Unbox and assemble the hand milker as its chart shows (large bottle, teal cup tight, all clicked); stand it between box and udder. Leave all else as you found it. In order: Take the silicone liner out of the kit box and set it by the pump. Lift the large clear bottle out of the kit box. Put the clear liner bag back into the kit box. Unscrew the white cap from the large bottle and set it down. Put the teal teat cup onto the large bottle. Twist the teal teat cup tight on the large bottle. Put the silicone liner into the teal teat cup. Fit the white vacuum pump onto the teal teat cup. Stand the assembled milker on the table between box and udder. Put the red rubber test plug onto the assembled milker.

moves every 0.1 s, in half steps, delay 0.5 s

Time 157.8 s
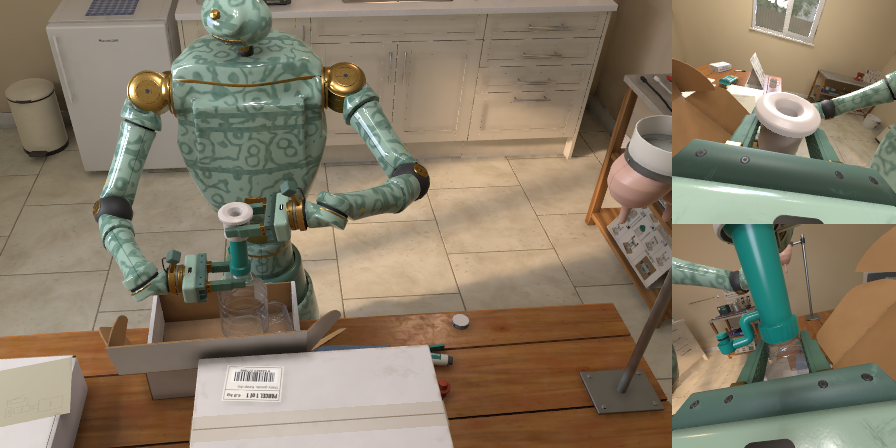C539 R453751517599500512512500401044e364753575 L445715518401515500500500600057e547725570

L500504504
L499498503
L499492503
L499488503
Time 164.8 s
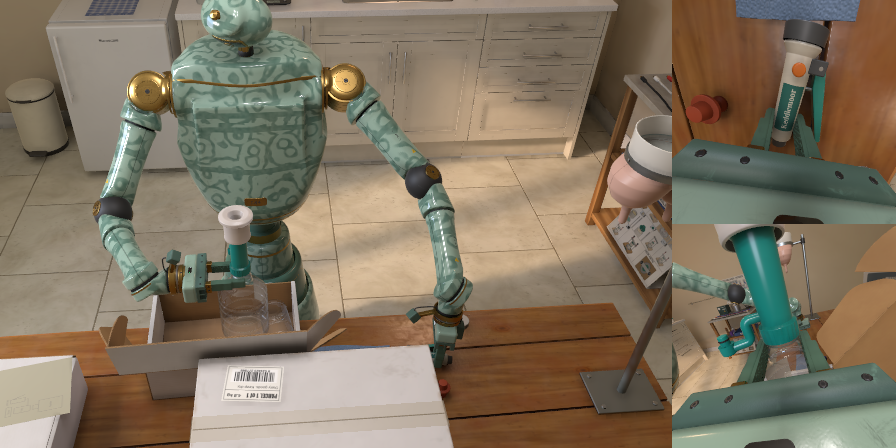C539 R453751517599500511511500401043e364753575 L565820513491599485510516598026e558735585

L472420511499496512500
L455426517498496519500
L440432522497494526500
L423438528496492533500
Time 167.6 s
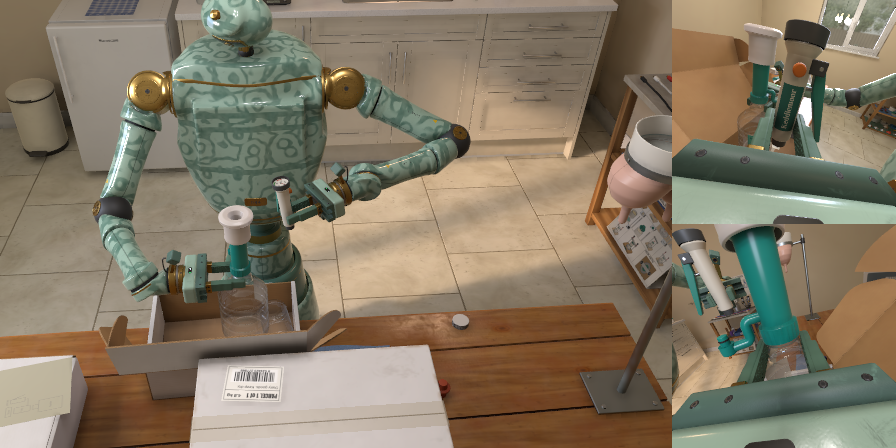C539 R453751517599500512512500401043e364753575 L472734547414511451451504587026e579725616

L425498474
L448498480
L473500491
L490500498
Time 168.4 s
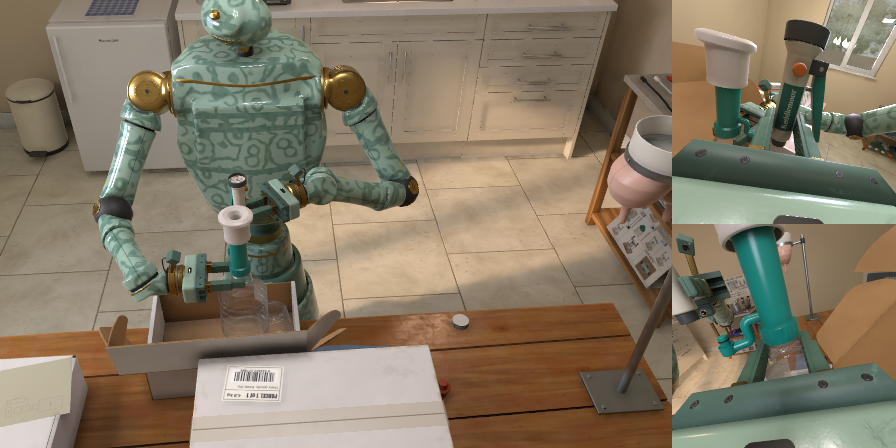C539 R453751517599500511511500401043e364753575 L446729542415500448448500585026e548758609

L487500464
L487502464
L487502464499500503500
L489500468
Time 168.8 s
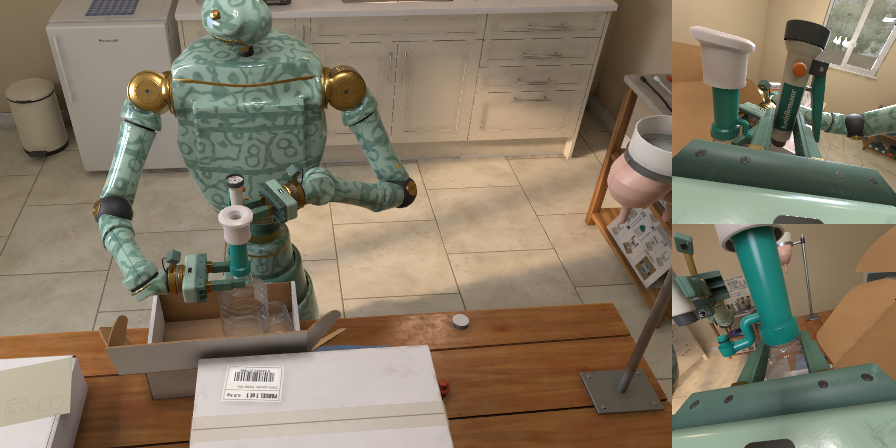C539 R453751517599500511511500401043e364753575 L445729541415501448448500585026e546759608

L493498481
L497500495
hold
hold
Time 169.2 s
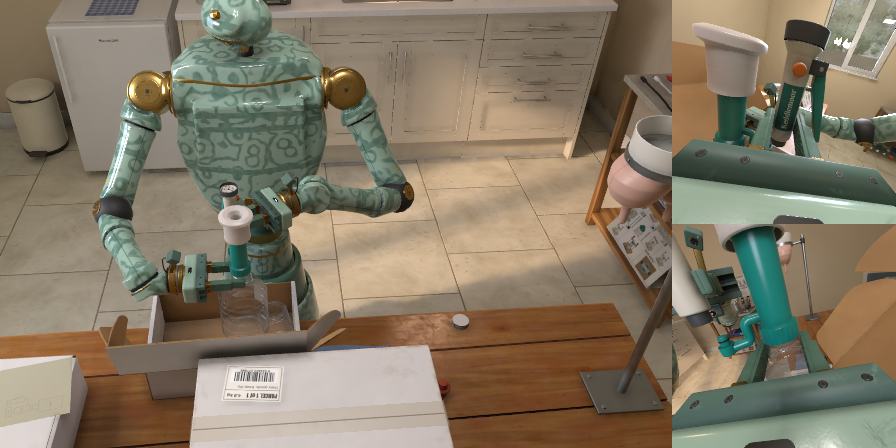C539 R453751517599500511511500401043e364753575 L442730533415500448448499585026e544758602

L499508498
L496516495
L496516495
L497512499
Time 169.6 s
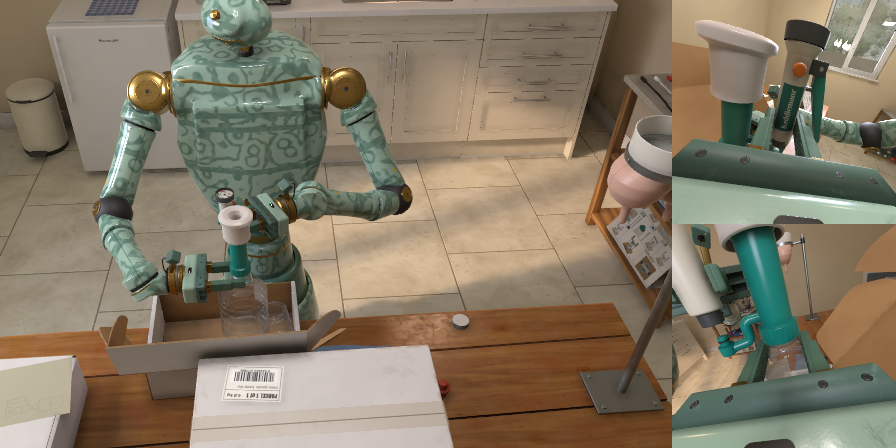C539 R453751517599500512512500401043e364753575 L441730530415499448448499585026e542757598

L501508502
L504506505
L505504506
L505502506
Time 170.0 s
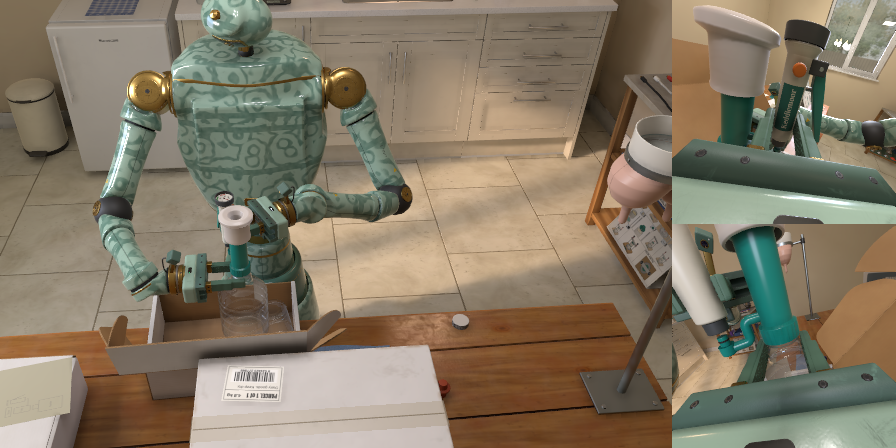C539 R453751517599500511511500401043e364753575 L440732529415499448448499585026e542757598

L508502507
L507502505
L501502502
L495504498
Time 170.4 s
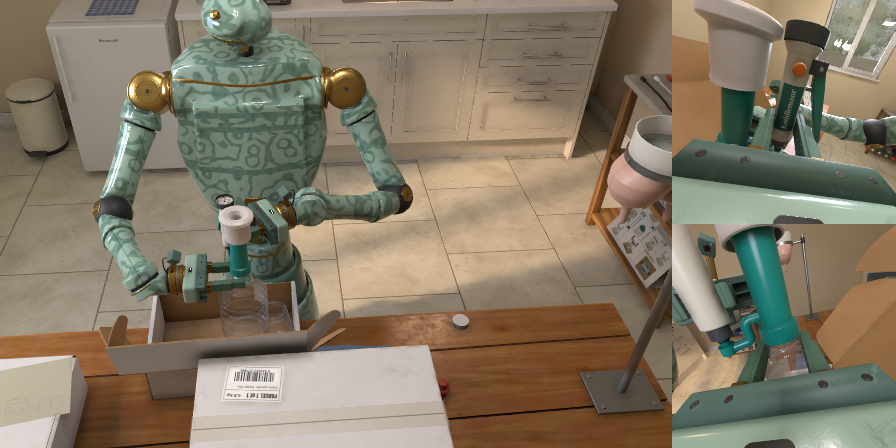C539 R453752517599500511511500401043e364753575 L440734529415499448448499585026e543757599

L495504498
L497500499
hold
hold
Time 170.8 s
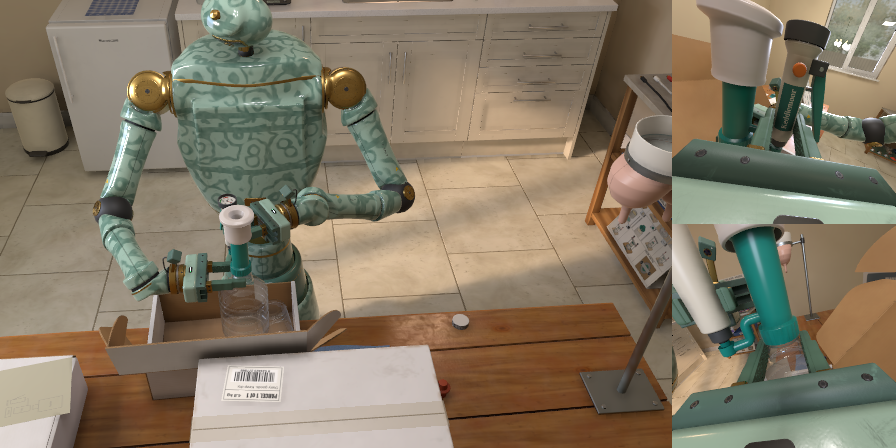C539 R453751517599500511511500401043e364753575 L442734530415499448448499585026e544757600

L501506502
L501514502
L500516500
L500518500
L500516500
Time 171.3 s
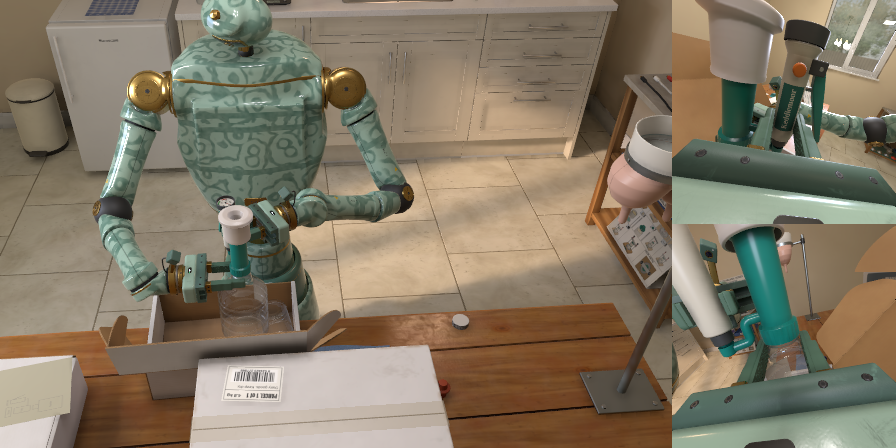C539 R453751517599500511511500401043e364753575 L441735529415499448448499585026e543757599

L500512500
L500502500
L500494500
L500488500
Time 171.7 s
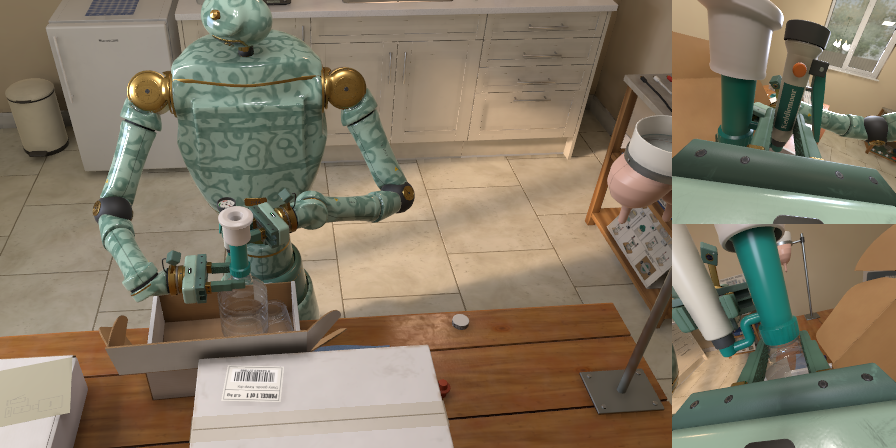C539 R453752517599500511511500401043e364753575 L441737530415498448448500585026e544757600

L500486500
L500490500
hold
hold
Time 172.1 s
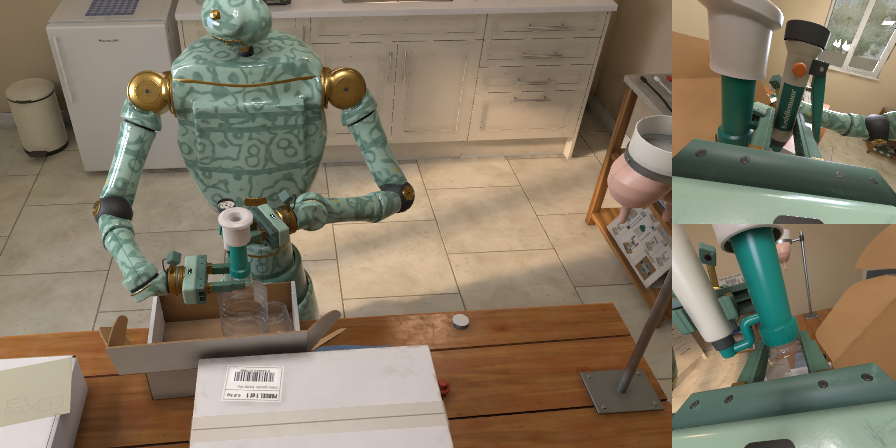C539 R453752517599501511511500401043e364753575 L441737530415498448448500585026e544757600

L501498502
L499502503500500500511
L499504503
hold
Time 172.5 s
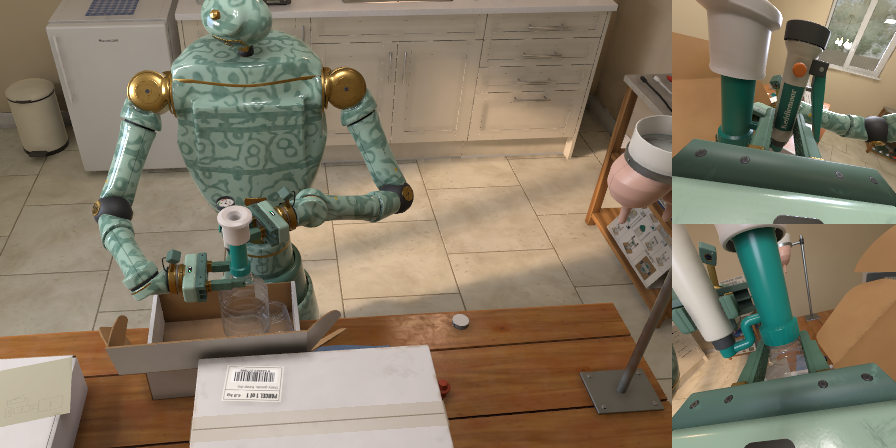C539 R453751517599499511511502401043e364753575 L441735529415500448448500585026e543757599

hold
hold
hold
L501500502
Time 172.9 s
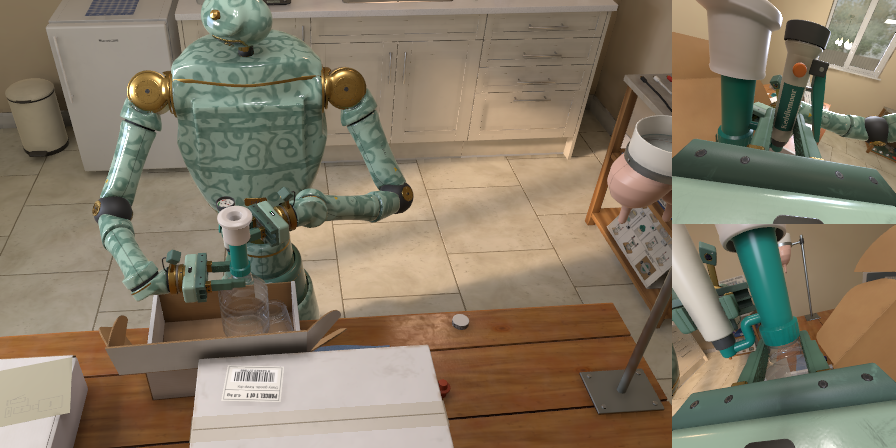C539 R453751517599499511511501401043e364753575 L441736529415499447447500585026e543757600

L510500506
L519500513
L535500523
L548498530
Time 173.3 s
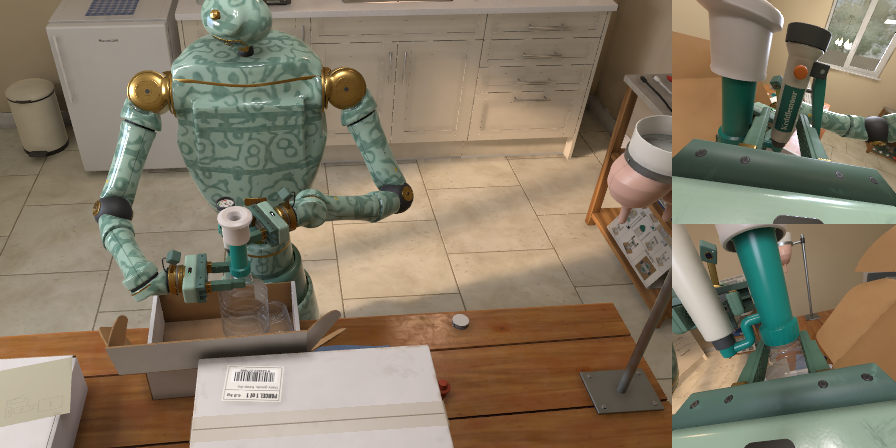C539 R453752517599500511511500401043e364753575 L441736529415499448448499585037e543757600

L553500532502502495500e560468529
L552504530507506486500e566452517
L548508526514510473500e569430491
R500496500 L543510520518512463500
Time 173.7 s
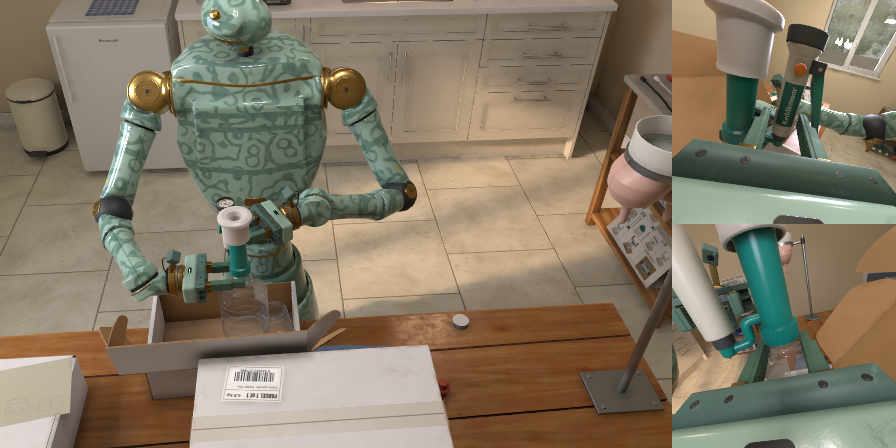C539 R453751517599500512512500401043e364753575 L444736531415500448448499585037e545757601

R499478503 L543512515521514457500
R496458506500502500500 L545514516520516455500
R484460517500508500500 L551516518515520453500
R471470532501512497500 L556518515511524453500
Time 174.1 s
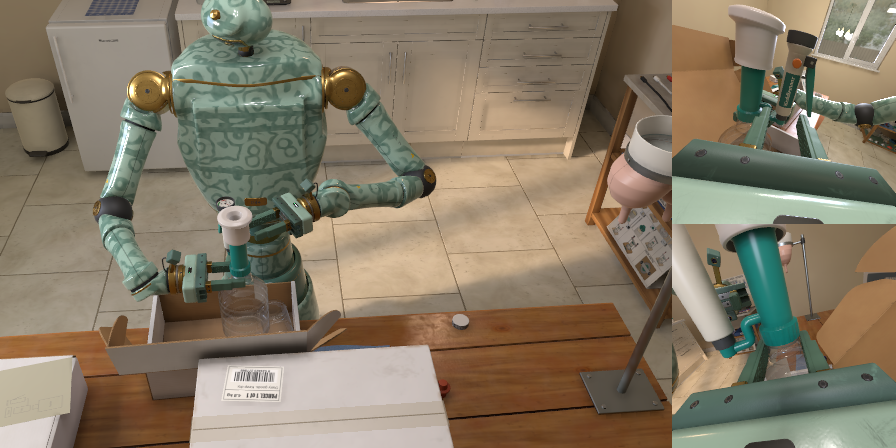C539 R453751517599500511511500401043e364753575 L455737538414508450450500587037e558750607

R461482543501516497500 L560522514507528455500
R456488548501520497500 L566526513503532454503
R454490553501522497500 L572530512498538454500
R453492554501520497500e439498580 L576532510495544453500
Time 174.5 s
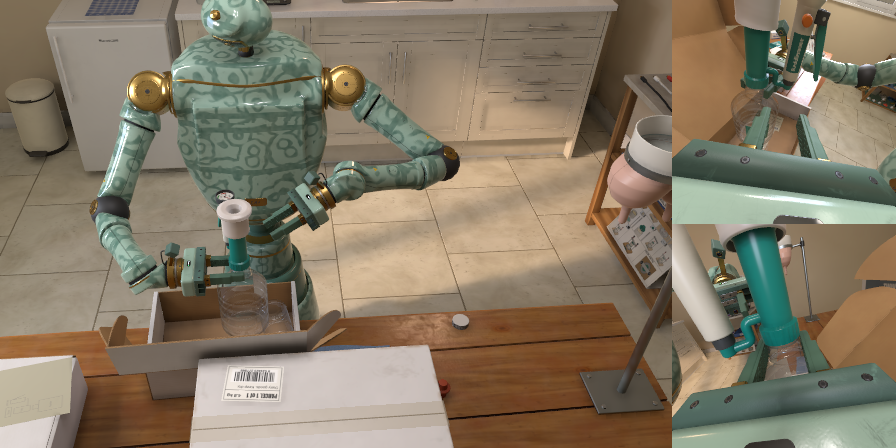C539 R453747518599500511511500401043e362752574 L464740541416537460458501591037e570731600

R453492551501520497500e443492580 L577534508494546454500
R453492551501520497500e449488584 L580534506492546455500
R455494550501520497500e456486585 L582534505492546455500
R460494546501520497500e464484582 L582534505492546455504
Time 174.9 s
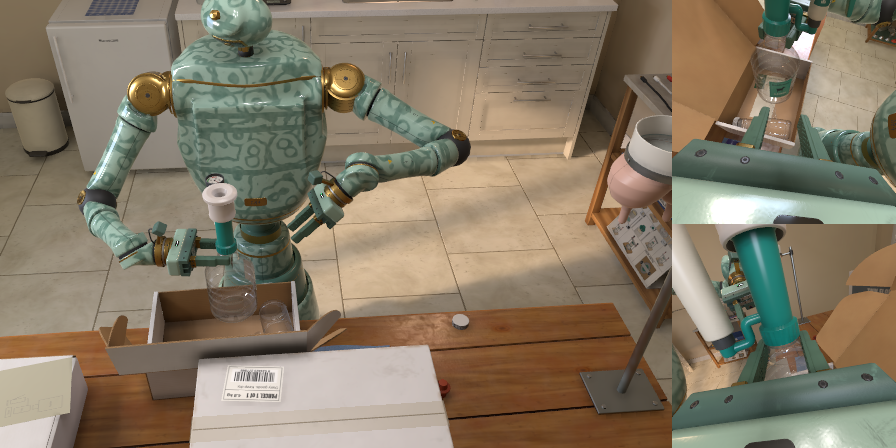C539 R444742527600499496496501400043e350754586 L479745544430568481482509598040e575718598

R470494534501514497500e477488562 L581534503492546455500
R481496520501508497500e488492539 L583532502492546455505
R491498509e495496518 L582530501491544458500
Re498498505 L575526500493540461500
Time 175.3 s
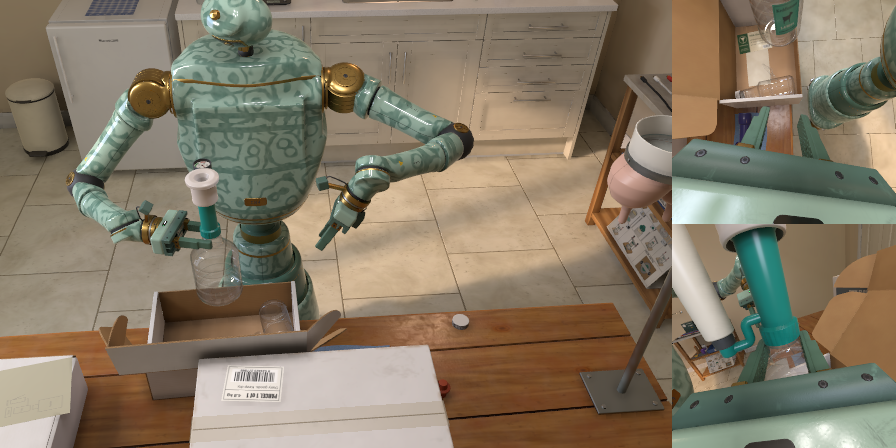C539 R433741538598498480480502402043e338753604 L496753545451587496519515597040e576713596

L558520501494530469500
R500500500 L538512500497520479500
L518506500499510489500
hold
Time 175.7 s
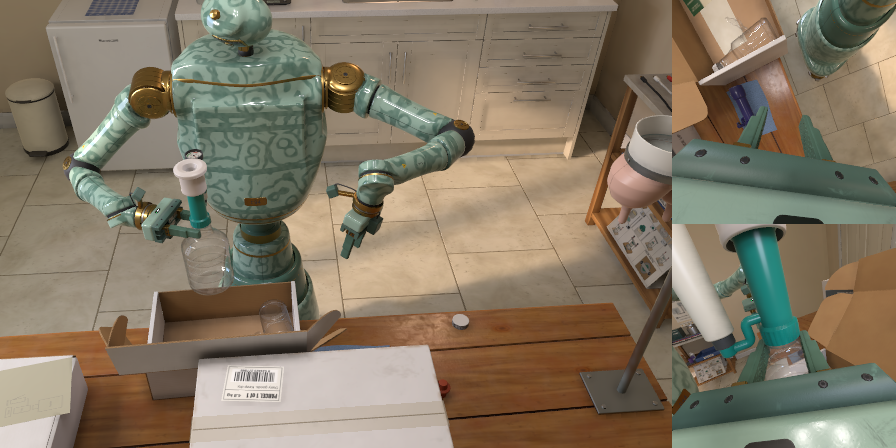C539 R428740544596497471471503404043e332750618 L511759546477597502551510585045e576710595

L500498500499500498500
hold
B500501500
B503507501
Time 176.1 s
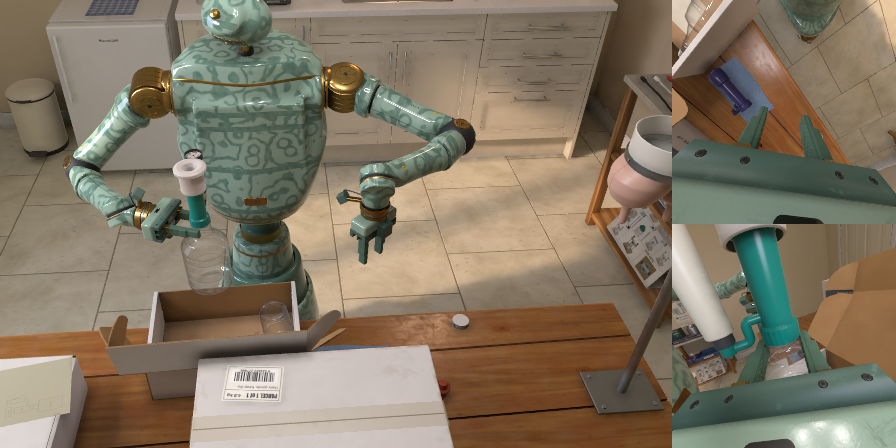C539 R427740545595496470470503404043e332749619 L524764546499600501571500570045e577710596

B509518502
B516531502
B521542503
B524549504
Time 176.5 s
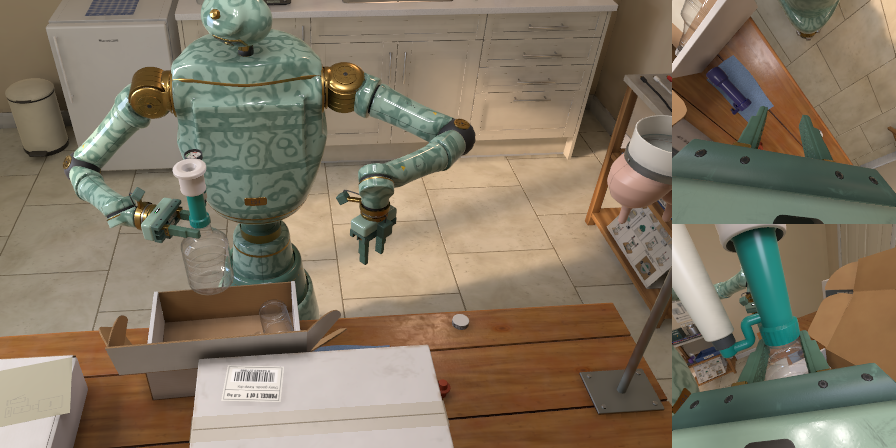C539 R427740545595496470470503404043e332749619 L524764546500600500571500570045e577710596

B525552504
B525552504
B523548503
B519540503
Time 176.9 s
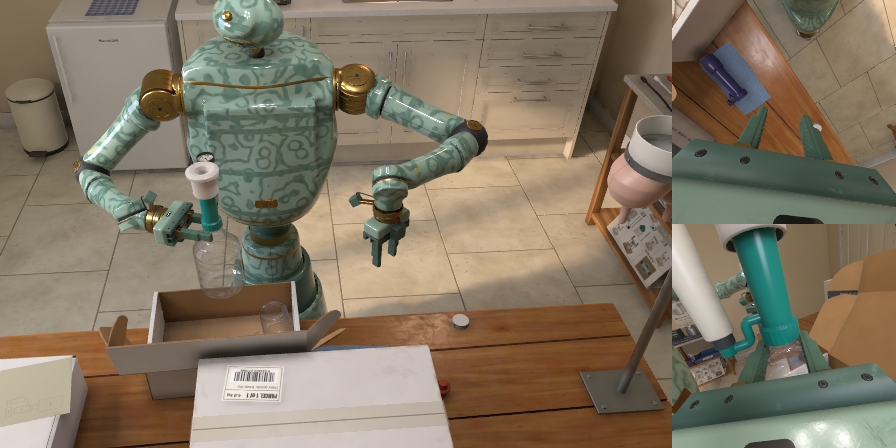C539 R438740541596496471471503404043e340749615 L535763542501600500571500571045e585710594

B514530502
B508517501
hold
hold
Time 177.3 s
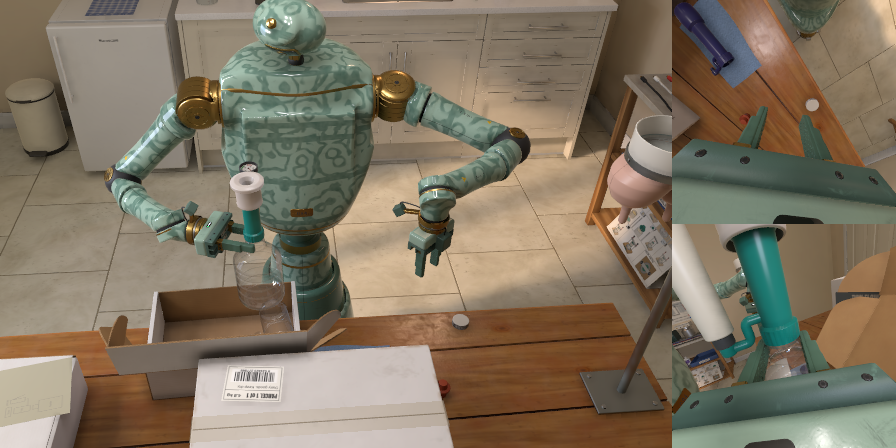C539 R462740531596497472472503404043e363749605 L560764534500600500570500571045e608710586

hold
hold
hold
hold
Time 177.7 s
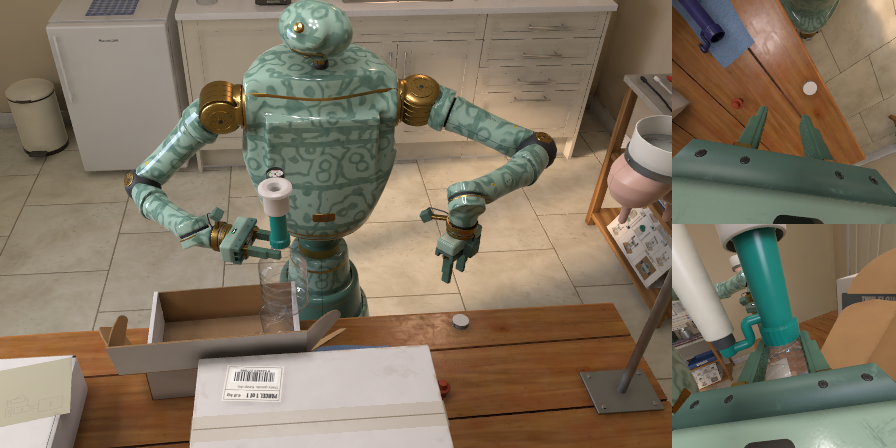C539 R475740527596497473473503404043e377749599 L572764531500600500570500572045e622710582

hold
L497506490500504500500
L495516476500510500500
L488528452500516500500
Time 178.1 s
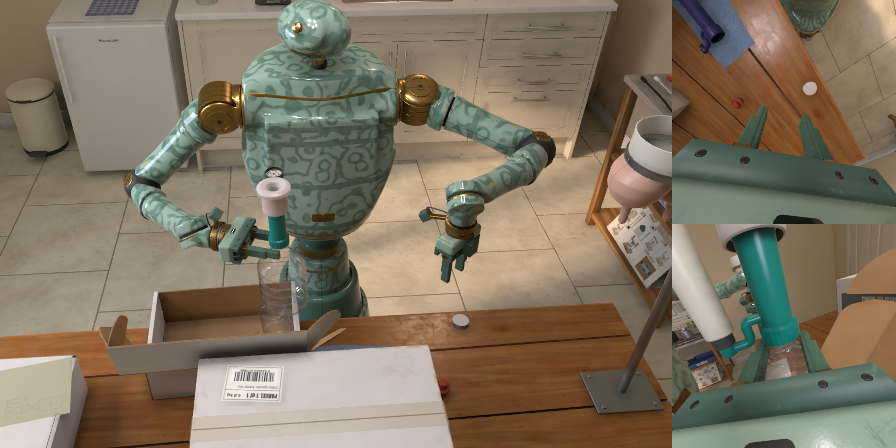C539 R474740527596497473473503404043e377749599 L571764531500600500570500572045e622710582

L482538433500524500500
L478546422500528500500
L478550417497530499500
L480552416497532499500
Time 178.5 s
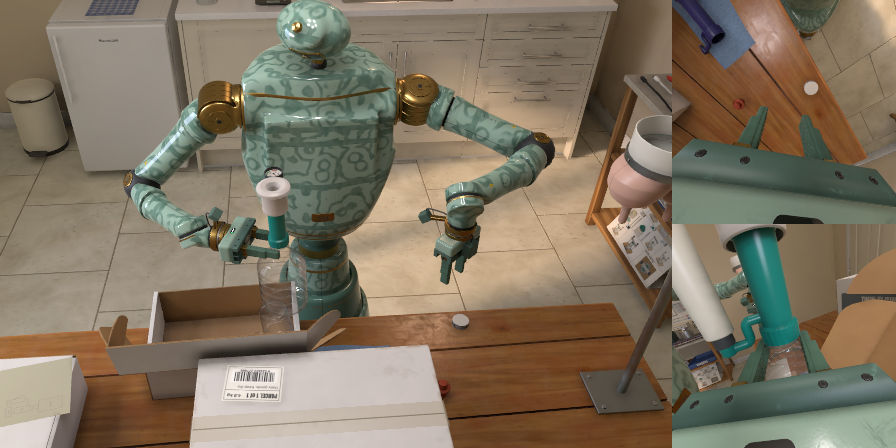C539 R474740528596496473473503404043e377749599 L571765529500600500571500570045e622710582

L484554419497532499500
L491554425497532499500
L499554434497528499500
L504542452496522502500
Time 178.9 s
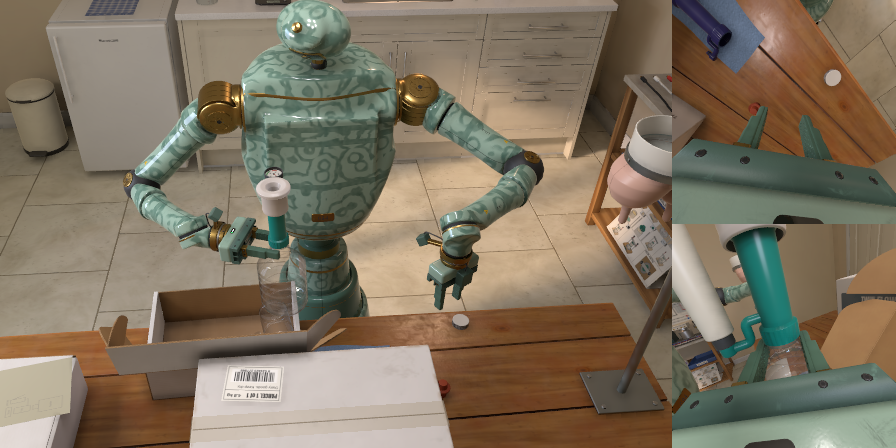C539 R474740527596497472473503404043e377749599 L567772517500600501581499558045e614717572

L503526470496514502500
L502512486497506499500
hold
hold
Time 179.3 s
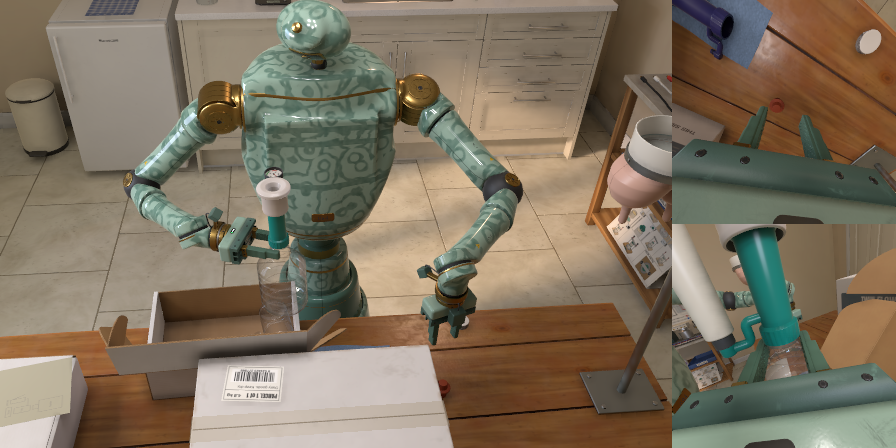C539 R474740527596497473473503404043e377749599 L564785498500600501594499535045e601725561

hold
L502508499
L501518497
L502532495
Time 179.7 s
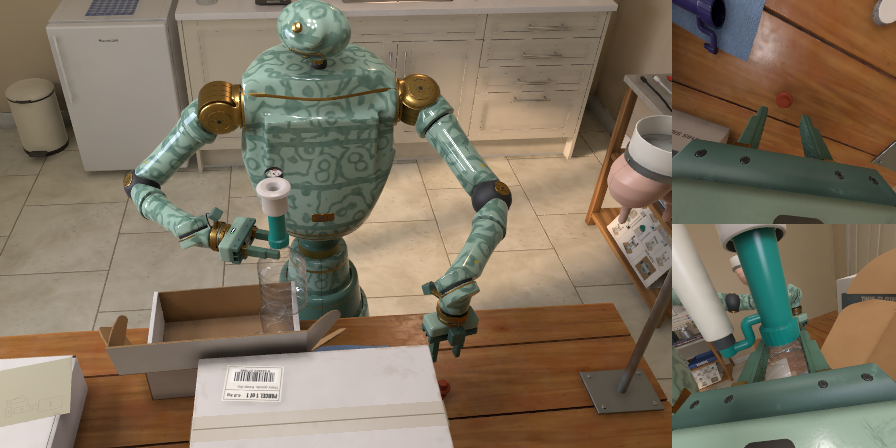C539 R474740527596496473473503404043e377749599 L564790492500600501596500527045e594728557

L505546493
L505552493
L504552494
L502546495
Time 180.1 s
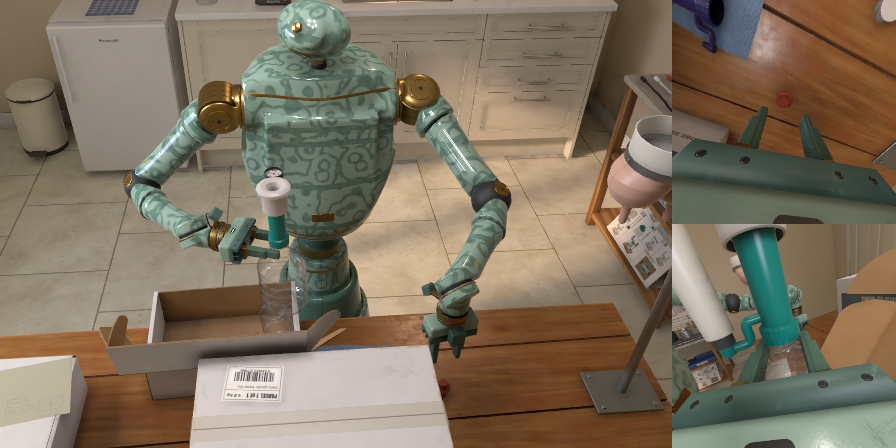C539 R474740527596496473473503404043e377749599 L564792492500600500596500527045e594728557

L501540497
L502534499
L500530500
L500516500
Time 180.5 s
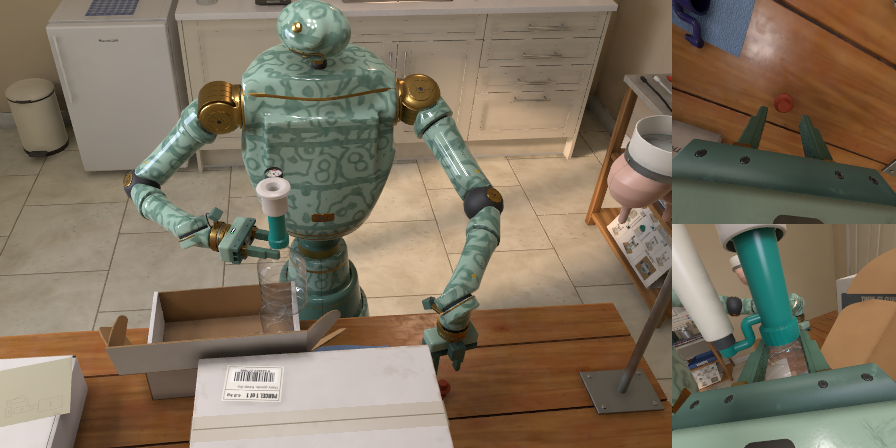C539 R474740527596497473473503404043e377749599 L565800490500600501596500527045e589731557

L498504501
hold
hold
L500498500500500500473
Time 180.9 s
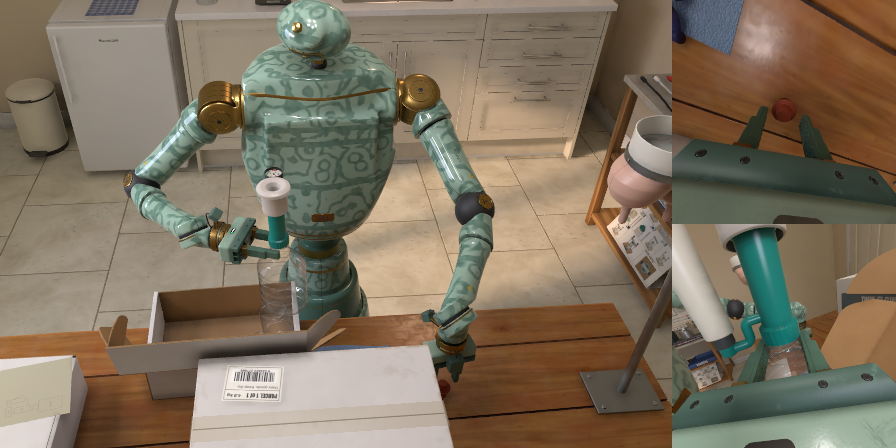C539 R474740527596497473473503404043e377749599 L565811489500600501596500527045e585735556

hold
hold
L501500502
hold
hold
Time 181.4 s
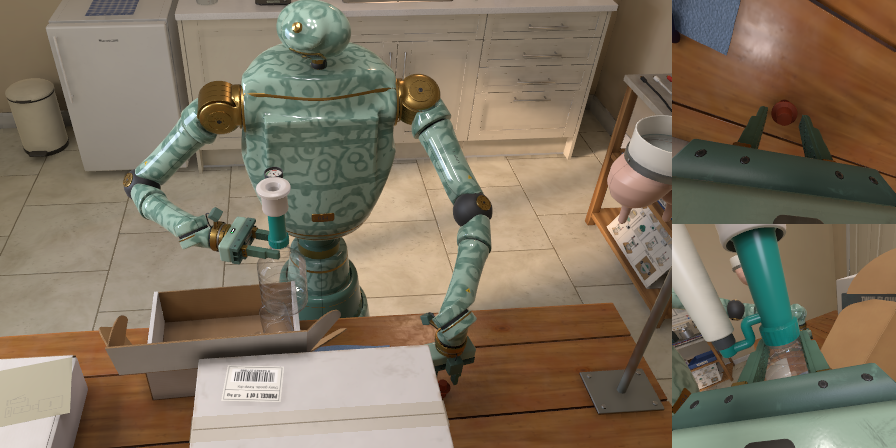C539 R474740527596496473473503404043e377749599 L565812489500600500596500527045e584736556

L500484500
L500466500
L500436500
L501412502
L499400507
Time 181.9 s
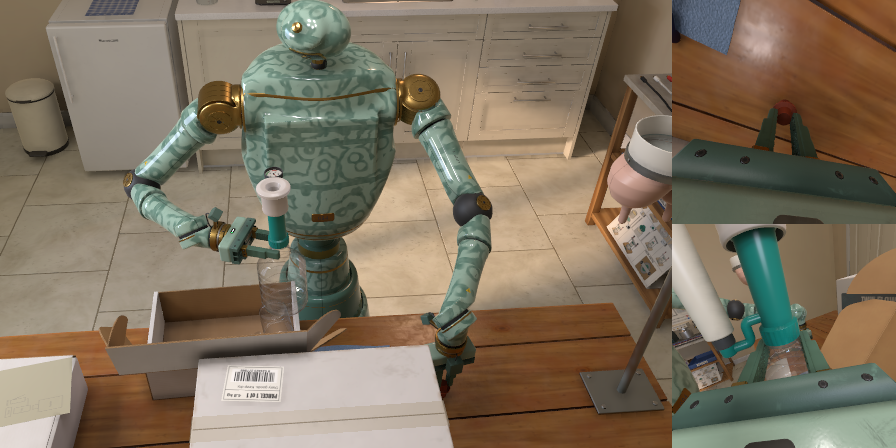C539 R474740527596496473473503404043e377749599 L565812489500600500596500527020e584736556

L498400514
L497410530
L494422552
L492436572
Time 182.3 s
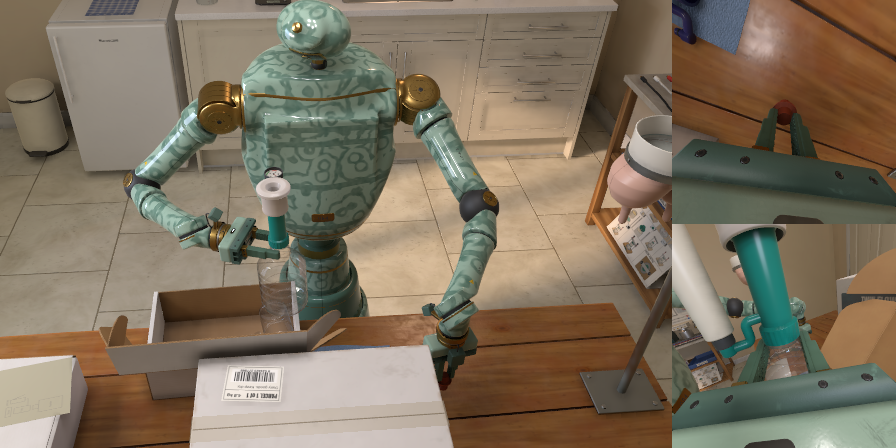C539 R474740527596496473473503404043e377749599 L565802489500600500596500527020e587733557

L490446587
L488450595
L488450599
L488450599
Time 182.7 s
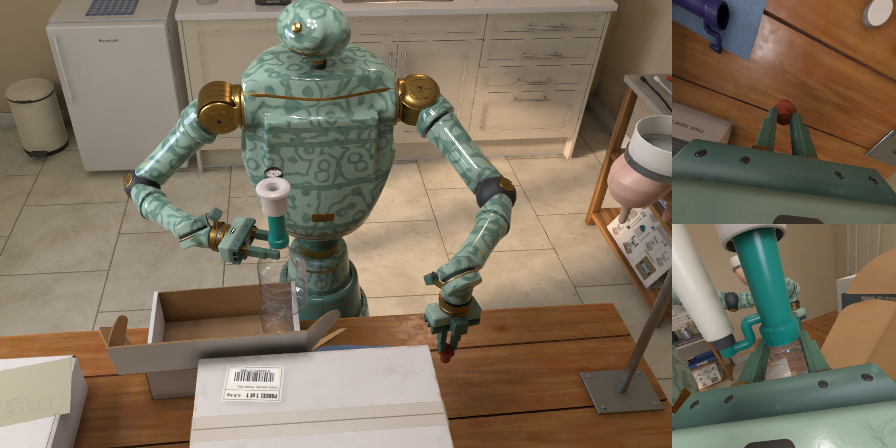C539 R474740527596496473473503404043e377749599 L565784493500600499596500527020e596726558

L489452598503500501500
L488454595
L489458587
L492468566
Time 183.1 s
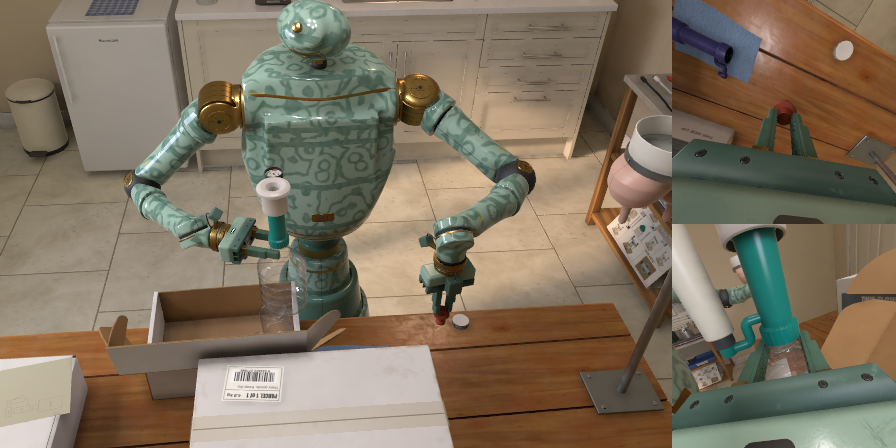C539 R474740527596496473473503404043e377749599 L563770512500600499596500527020e608720567

L496480542
L499490521
hold
hold
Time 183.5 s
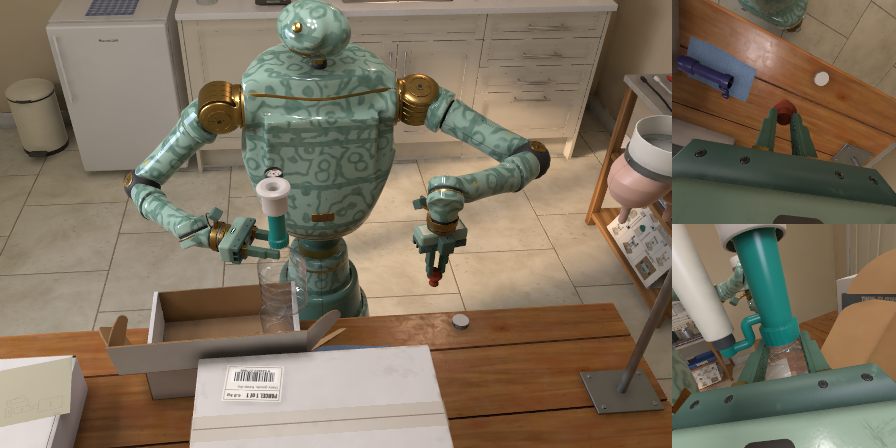C539 R474740527596496473473503404043e377749599 L560760533500600499596500527020e618713575

hold
B500503504
B499510516
B497518533
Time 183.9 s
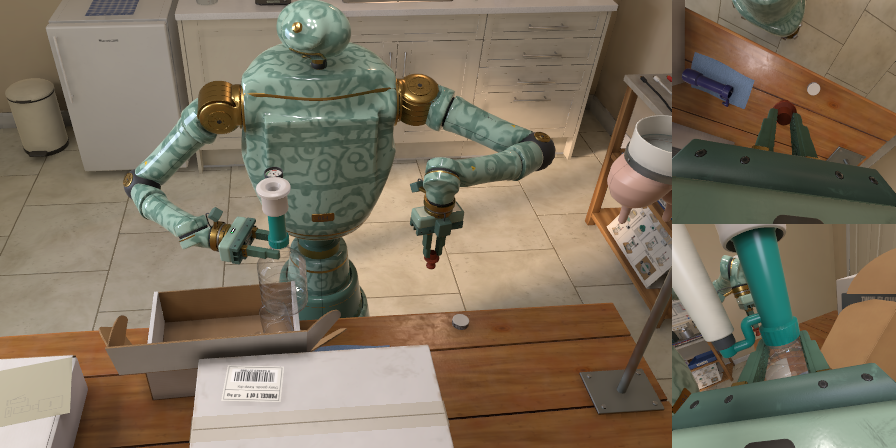C539 R474740527596496473473503404043e377749599 L560756541500600500596500527020e621709579

B494527548
B493533559
B492536565
B492537566
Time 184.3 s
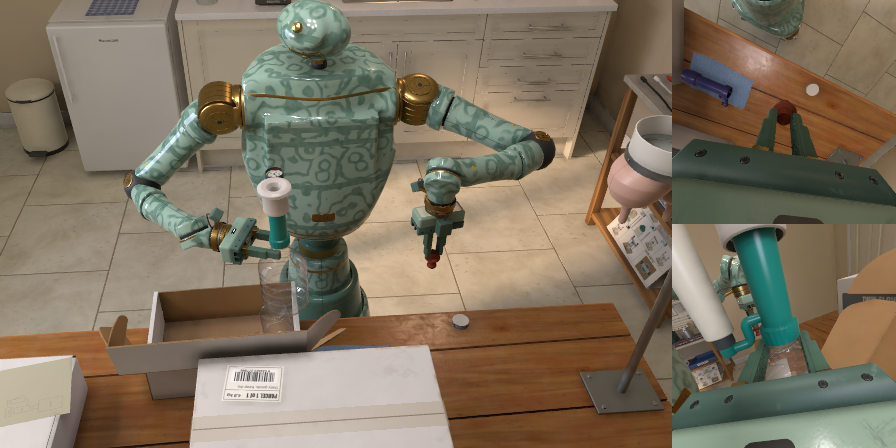C539 R475740527596496474474503404043e377749599 L561756541500600500596500528020e621709580

B493535561
B494529551
B495521537
B498511520
